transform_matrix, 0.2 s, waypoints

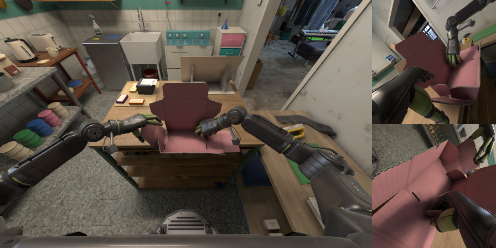R 507 -117 17, 34 -6 -94, -5 100 -8, 14, tips 14 43 122, 23 54 119, 4 90 125, -13 91 122, -27 83 109. L 456 161 112, 27 -36 -89, -53 72 -45, 96, tips 16 12 123, 21 -102 125, 4 -104 125, -12 -103 122, -28 -103 103. Base. Head 0 48. Camera 95 1 564, 67 0 -74, 0 -100 0
right matrix: -0.939 -0.046 0.341 0.507 -0.071 0.996 -0.062 -0.117 -0.337 -0.083 -0.938 0.017; gripper: 0.014; thumb: 0.014 0.043 0.122; index: 0.023 0.054 0.119; middle: 0.004 0.090 0.125; ring: -0.013 0.091 0.122; little: -0.027 0.083 0.109
left matrix: -0.801 -0.534 0.271 0.456 -0.599 0.716 -0.359 0.161 -0.002 -0.450 -0.893 0.112; gripper: 0.096; thumb: 0.016 0.012 0.123; index: 0.021 -0.102 0.125; middle: 0.004 -0.104 0.125; ring: -0.012 -0.103 0.122; little: -0.028 -0.103 0.103
base: 0.000 0.000 0.000
head: 0.000 0.838

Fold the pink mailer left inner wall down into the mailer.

right matrix: -0.945 -0.051 0.324 0.507 -0.085 0.992 -0.092 -0.119 -0.317 -0.115 -0.941 -0.002; gripper: 0.000; thumb: 0.018 0.064 0.113; index: 0.021 0.043 0.115; middle: 0.005 0.097 0.127; ring: -0.012 0.091 0.122; little: -0.027 0.084 0.109
left matrix: -0.642 -0.681 0.353 0.467 -0.767 0.567 -0.300 0.174 0.004 -0.463 -0.886 0.117; thumb: 0.016 0.022 0.118; index: 0.021 -0.106 0.125; middle: 0.004 -0.106 0.125; ring: -0.013 -0.106 0.121; little: -0.028 -0.104 0.102
